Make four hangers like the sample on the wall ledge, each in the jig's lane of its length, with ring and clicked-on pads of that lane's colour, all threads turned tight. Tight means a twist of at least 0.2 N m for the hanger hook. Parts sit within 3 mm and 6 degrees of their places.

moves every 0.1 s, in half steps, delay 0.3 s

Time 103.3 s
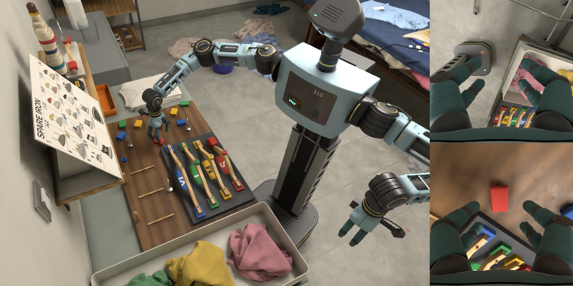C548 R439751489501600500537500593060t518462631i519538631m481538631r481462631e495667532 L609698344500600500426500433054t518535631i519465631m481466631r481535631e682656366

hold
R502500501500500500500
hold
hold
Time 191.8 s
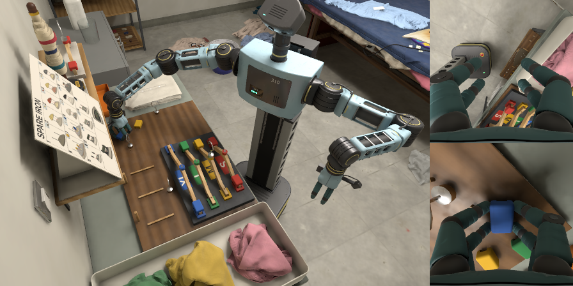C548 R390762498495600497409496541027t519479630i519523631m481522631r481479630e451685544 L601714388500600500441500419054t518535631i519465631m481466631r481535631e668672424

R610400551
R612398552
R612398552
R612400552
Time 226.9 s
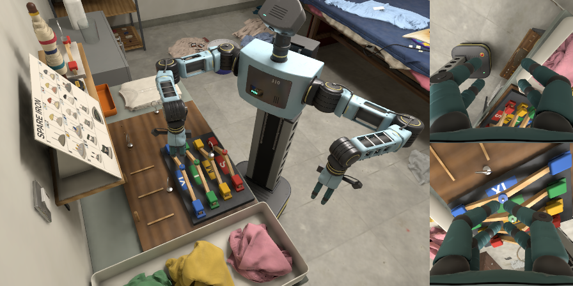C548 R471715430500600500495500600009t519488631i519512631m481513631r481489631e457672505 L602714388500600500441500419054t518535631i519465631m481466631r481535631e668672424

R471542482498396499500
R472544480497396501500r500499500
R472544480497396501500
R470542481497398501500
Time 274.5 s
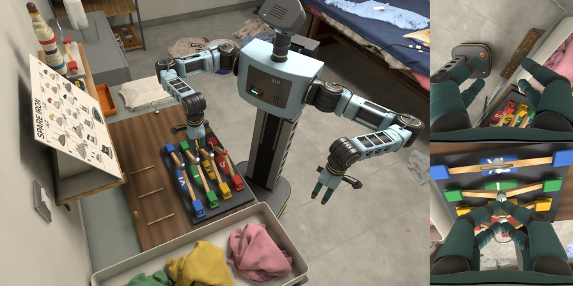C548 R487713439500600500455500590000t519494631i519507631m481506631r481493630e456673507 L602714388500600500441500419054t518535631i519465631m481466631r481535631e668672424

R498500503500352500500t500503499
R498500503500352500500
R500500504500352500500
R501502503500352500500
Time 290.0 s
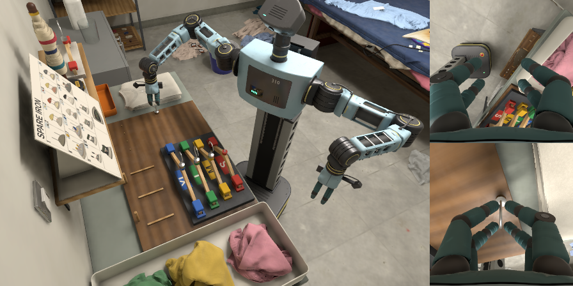C548 R427747544500600500491500600004t519491631i519511631m481510631r481489631e480666593 L601714388500600500441500419054t518535631i519465631m481466631r481535631e668672424

Rt500502498i500497498m500496498r500503498
R503496499
R506480494t500502499m500497498
R512462484
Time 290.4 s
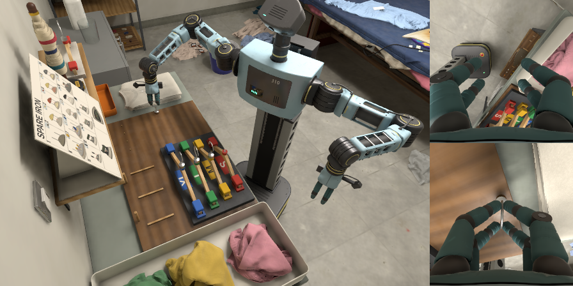C548 R427747544500600500491500600001t519493632i519510632m481508632r481490632e480666593 L601714388500600500441500419054t518535631i519465631m481466631r481535631e668672424

R530454453500502500500
R549458419500504500500e485504490
R565462390500506500500e468514480
R572464378500506500500
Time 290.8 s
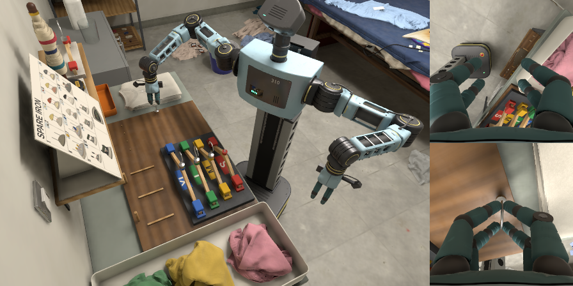C548 R428744543500600500491500600001t519493631i519510631m481508631r481490631e481666593 L601714388500600500441500419054t518535631i519465631m481466631r481535631e668672424

R576464373500506500500
R577466374498506499500
R577466374498508499500
R577466374498508499500
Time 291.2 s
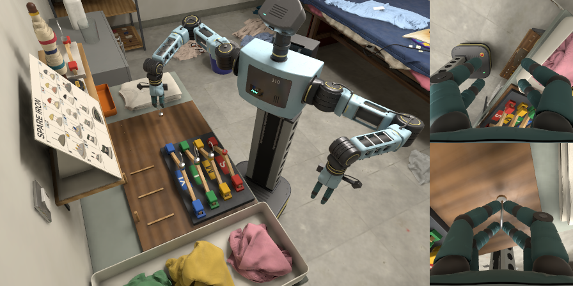C548 R437737526499600500494499600001t519493631i519510631m481508631r481491631e477667590 L601714388500600500441500419054t518535631i519465631m481466631r481535631e668671424

R581464376498506499500
R588464380498506499500
R595464387498506499500
R603464393498508499500
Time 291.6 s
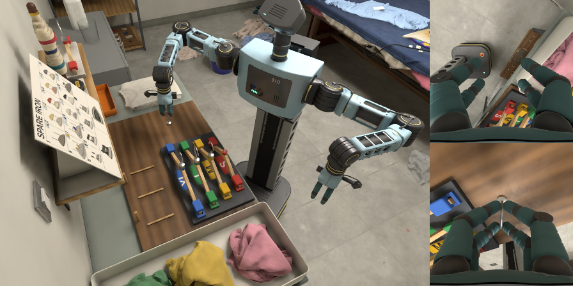C548 R451731504499600501498499600001t519493631i519510631m481508631r481491631e465670579 L601714388500600500441500419054t518535631i519465631m481466631r481535631e668671424

R611464402e458508365
R619464409498506499500
R622464419498506499500
R626464424498508499500
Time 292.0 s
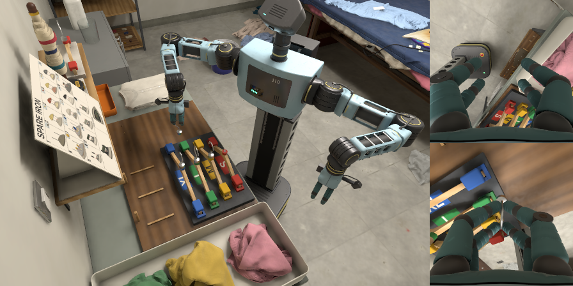C548 R470724481499600501503500600001t519493631i519510631m481508631r481491631e452675552 L601714388500600500441500419054t518535631i519465631m481466631r481535631e668671424

R629464428499508497500
R629466430499506497500
R624468434499506497500
R614474440498506499500e546478375 Le500500500
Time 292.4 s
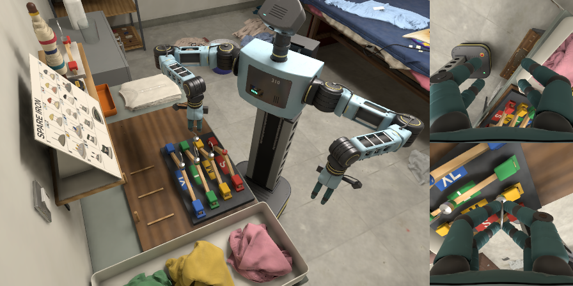C548 R488719468499600500506500600001t519493631i519510631m481508631r481491631e450674533 L601714388500600500441500419054t518535631i519465631m481466631r481535631e668672424

R584492456
R552512474
R524518489
hold
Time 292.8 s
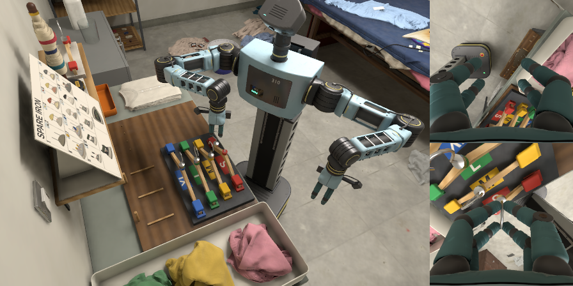C548 R510713456499600501510499600001t519493631i519510631m481508631r481491631e456672507 L602714388500600500441500419054t518535631i519465631m481466631r481535631e668672424

hold
hold
hold
hold
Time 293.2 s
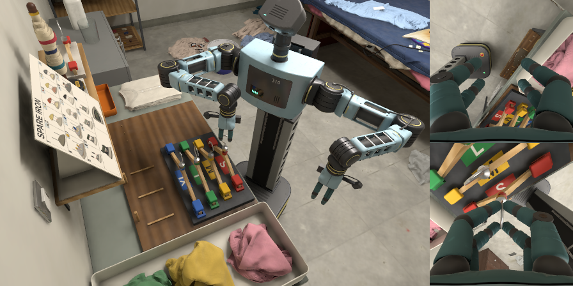C548 R517715452499600500511500599001t519493631i519510631m481508631r481491631e459672501 L602714388500600500441500419054t518535631i519465631m481466631r481535631e668672424

hold
R497498505
hold
R497500505
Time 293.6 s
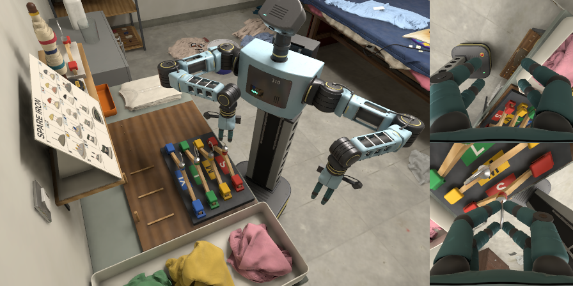C548 R518715452500600500511500599001t519493631i519510631m481508631r481491631e459672501 L602714388500600500441500419054t518535631i519465631m481466631r481535631e668672424

hold
hold
hold
R502498504
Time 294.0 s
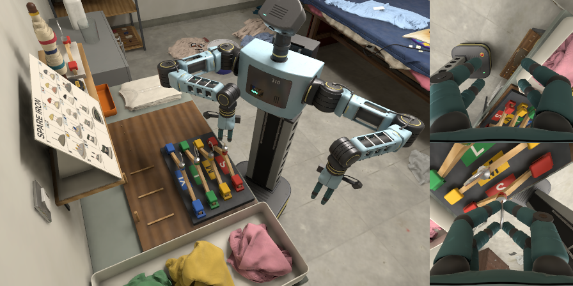C548 R517715453500600500511500599001t519493631i519510631m481508631r481491631e459672501 L602714388500600500441500419054t518535631i519465631m481466631r481535631e668672424

R502500504500502500500
R502502504
R501504503
R501508503
R501510503
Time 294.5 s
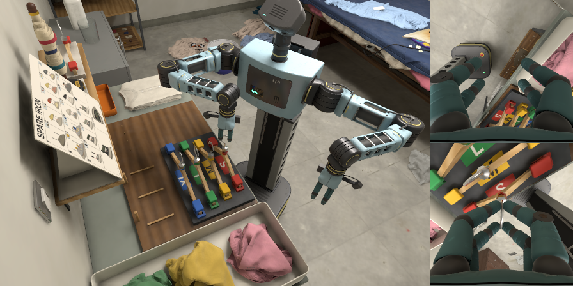C548 R517715453500600500511500599001t519493631i519510631m481508631r481491631e459672501 L602714388500600500441500419054t518535631i519465631m481466631r481535631e668672424

R500508504
hold
hold
hold
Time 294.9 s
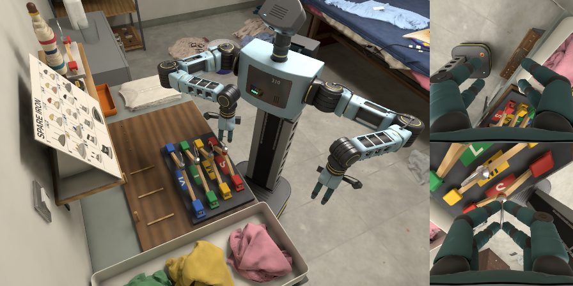C548 R517717453499600500512500599001t519493631i519510631m481508631r481491631e459672501 L602714388500600500441500419054t518535631i519465631m481466631r481535631e668672424

R499504502
R499506502500508500500
R501506503500546500500
R501504503500592500500
R500502504500624500500
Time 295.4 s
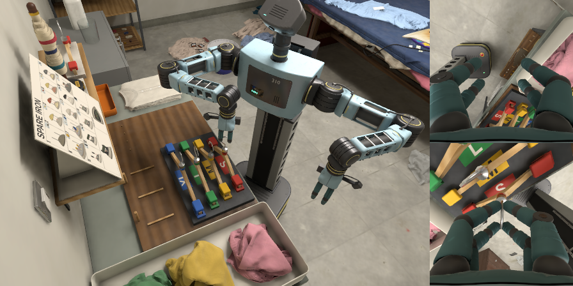C548 R517717453500600500512500599001t519493631i519510631m481508631r481491631e459673501 L602714388500600500441500419054t518535631i519465631m481466631r481535631e668672424

R498500503500636500500
R498500503499638502500
R498500503499640502500
R500500504500640500500
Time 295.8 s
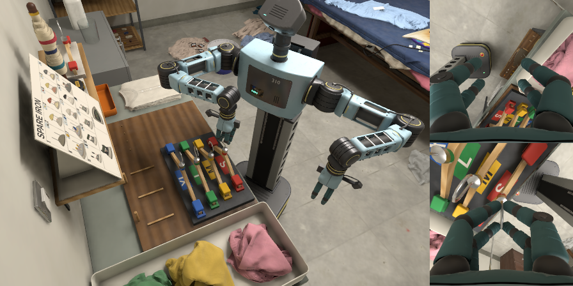C548 R518718453500600500553500585001t519493631i519510631m481508631r481491630e459673501 L602714388500600500441500419054t518535631i519465631m481466631r481535631e668672424

R501500503498632499500
R501500503498594499500
hold
R498500503500516500500
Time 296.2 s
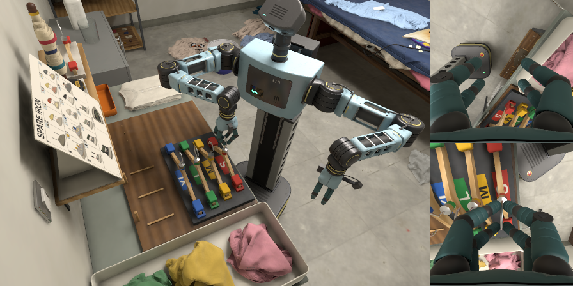C548 R517718453499600500599501517001t519493631i519510631m481508631r481491630e459672501 L602714388500600500441500419054t518535631i519465631m481466631r481535631e668672424

hold
hold
R501492503t500501500i500498500m500497499r500501500
R501484503500498500500i500499500m500499500
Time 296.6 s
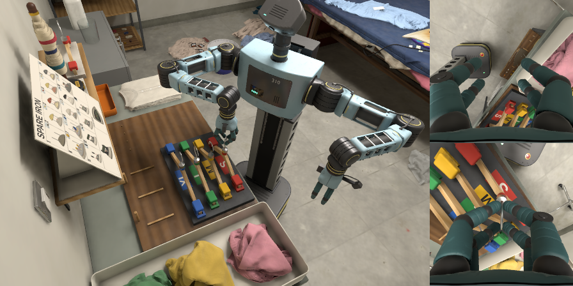C548 R517718453500600500597500476001t519493631i519510631m481508631r481491630e459672501 L602714388500600500441500419054t518535631i519465631m481466631r481535631e668672424

R501470503500486500500t500499500i500501500m500501500r500499500
R501462503500466500500t500497500i500503500m500503500r500497500
R501470503498426499500
R501484503500390500500t500496500i500501500m500504500r500499500
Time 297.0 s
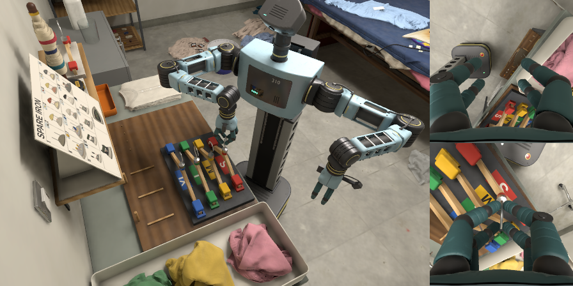C548 R517717453500600500597500476002t519492631i519510631m481508631r481490631e459672501 L602714388500600500441500419054t518535631i519465631m481466631r481535631e668672424

R501496503500364500500r500499500
R501500503500356500500
R500500504500354500500
R500500504500354500500
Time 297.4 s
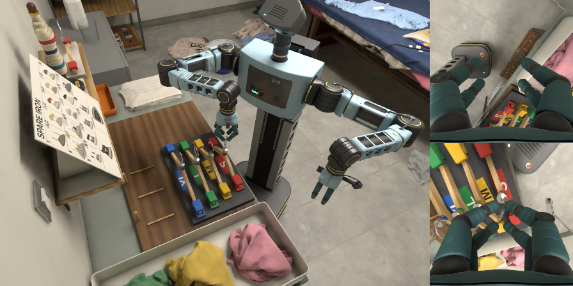C548 R518712453500600500597500524008t519489631i519512631m481512631r481488631e459671501 L602714388500600500441500419054t518535631i519465631m481466631r481535631e668672424

R500498504500352500500
R501498503500352500500e498502499
R499498502500352500500e497478505
R499500502500354500500i500501500
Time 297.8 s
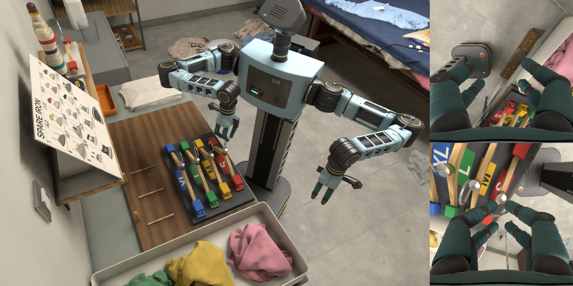C548 R518712453500600500553500585008t519488631i519512631m481513631r481488631e460672500 L602714388500600500441500419054t518535631i519465631m481466631r481535631e668672424

R498500503500354500500
R500500504500354500500
R501498503498352499500
R501498503500352500500
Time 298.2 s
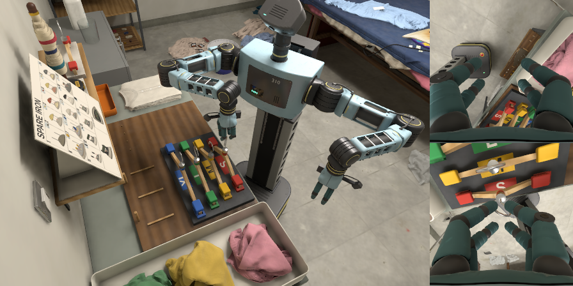C548 R517712453500600500467499594008t519488631i519512631m481513631r481488631e459670501 L602714388500600500441500419054t518535631i519465631m481466631r481535631e668671424

R501498503500352500500
R500500504500354500500
R500504504501354498500
R498508503500354500500
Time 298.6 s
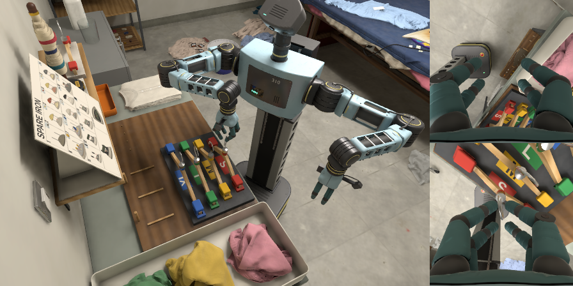C548 R518712453500600500406500533009t519488631i519513631m481513631r481488631e460671500 L602714388500600500441500419054t518535631i519465631m481466631r481535631e668671424

R499516502500354500500e499506502
R499524502500370500500e498508503
R501522503500452500500e499512502
R500516504500546500500e499506502
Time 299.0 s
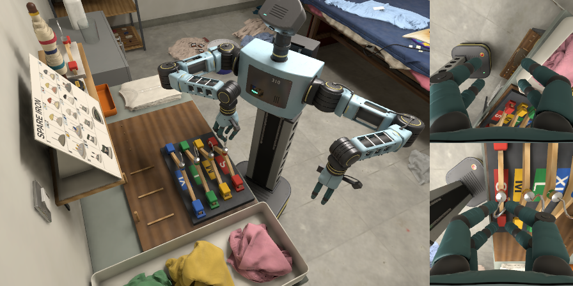C548 R518713453500600500415500448009t519488631i519513631m481513631r481488631e460673500 L602714388500600500441500419054t518535631i519465631m481466631r481535631e668671424

R498508503500614500500e499502502
R499502502500640500500
R499500502498648499500
R501500503498648499500
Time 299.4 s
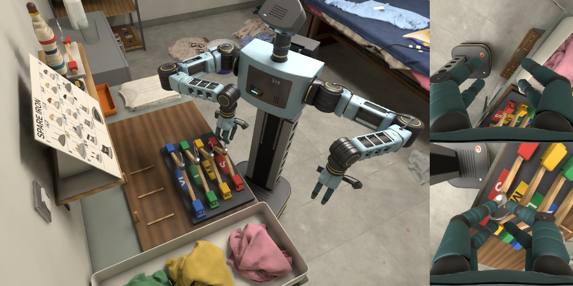C548 R518717453500600500434500425009t519488631i519513631m481513631r481488631e459675501 L602714388500600500441500419054t518535631i519465631m481466631r481535631e668672424

R500500504499648502500
R500500504500648500500
R500500504500648500500i500500501
R500500504500648500500
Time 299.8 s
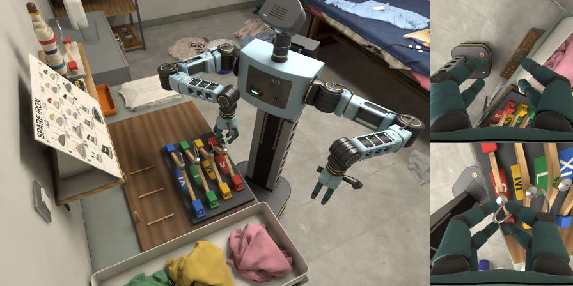C548 R518717453500600500400500493009t519488631i519513631m481513631r481488631e459675501 L602714388500600500441500419054t518535631i519465631m481466631r481535631e668672424

R498500503499648502500
R498500503499648502500
R498500503499648502500r500500501
R500500504500648500500i500502501
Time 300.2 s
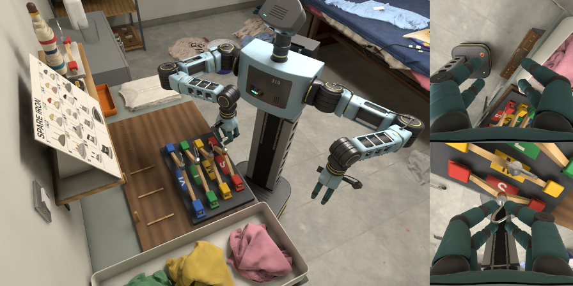C548 R518717453500600500432500573008t519488631i519511631m481513631r481487631e459674501 L602714388500600500441500419054t518535631i519465631m481466631r481535631e668672424

R500500504500648500500i500503501
R501498503500632500500i500503500
R501494503500548500500r500501500
R501488503500454500500
